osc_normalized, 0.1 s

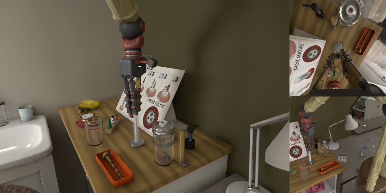R 461 376 152, -1 0 -100, -87 -50 1, 20. Camera 213 -225 382, 42 87 -28, 90 -44 -3

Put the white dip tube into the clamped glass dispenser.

[-0.001, 0.001, 0.046, 0.000, 0.000, 0.000, 0.78]
